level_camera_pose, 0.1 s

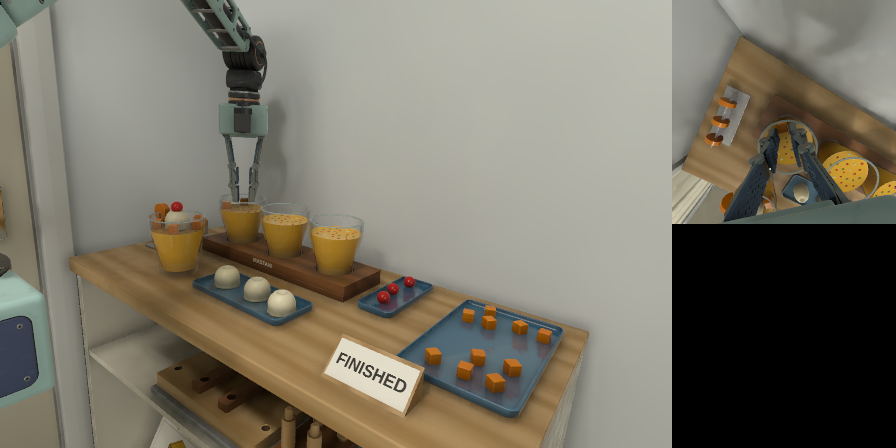R -188 173 907, 0 100 0, 99 0 13, 20. Base. Camera 298, 1 25 97, 100 -6 0
R453543477500600500599500513020 B500500500

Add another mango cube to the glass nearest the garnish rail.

R453542477500600500599500513030
